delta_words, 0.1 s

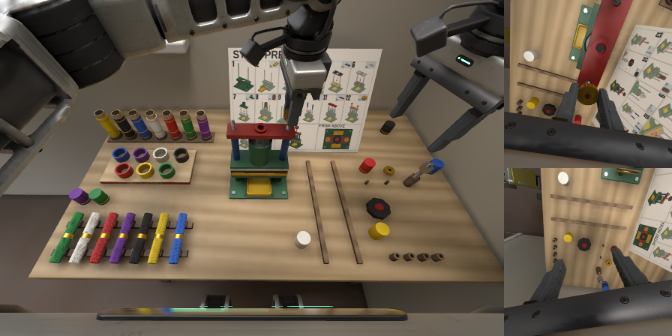R 261 226 238, 0 100 0, -34 0 94, 70. L 79 278 329, 0 100 0, -8 0 100, 29. Base. Head 0 55. Camera 536, 0 82 57, 100 0 0

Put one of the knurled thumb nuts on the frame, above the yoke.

L down 5 close 11
